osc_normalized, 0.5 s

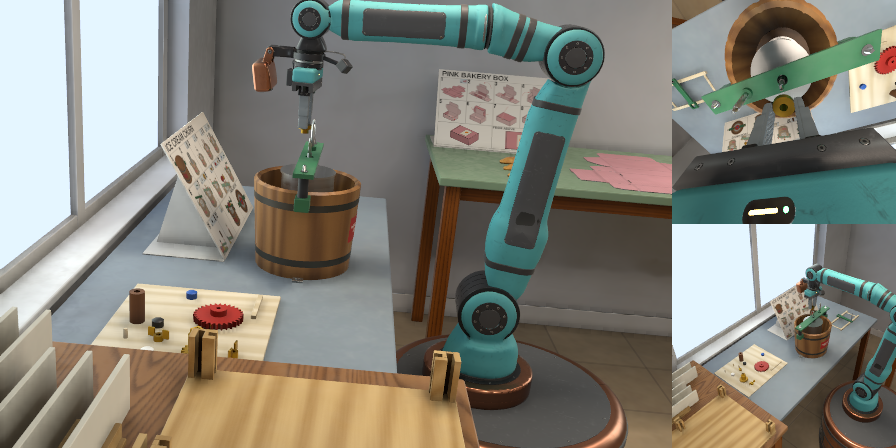R 517 40 333, 0 0 -100, -3 100 0, 29. Base. Camera 168 1664 645, 15 -94 -31, -98 -18 8

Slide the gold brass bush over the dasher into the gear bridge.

[-0.077, -0.003, -0.102, 0.000, 0.000, 0.000, 1.00, 0.000, 0.000, 0.000]
